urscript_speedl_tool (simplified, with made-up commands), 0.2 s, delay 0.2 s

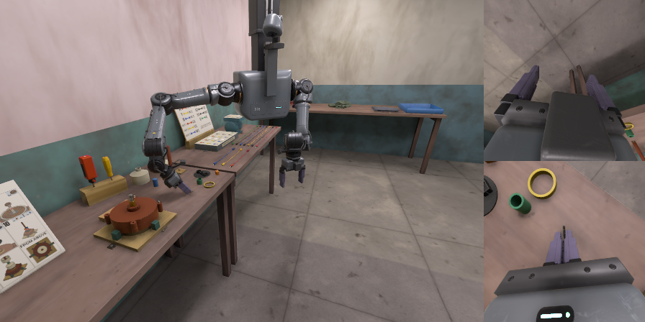R -288 551 979, 51 82 26, 46 0 -89, 8. L 225 507 955, 0 100 0, -93 0 -37, 94. Base. Camera 1374, -1 38 93, 100 3 0

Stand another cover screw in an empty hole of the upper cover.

right: speedl(in_tool([-0.026, 0.039, -0.121, -0.28, -0.29, -0.54]), a=5)
right: rq_move(255)
left: speedl(in_tool([0.000, 0.000, 0.000, 0.00, 0.00, 0.00]), a=5)
left: rq_move(0)
set_base([0.000, 0.000, 0.00])
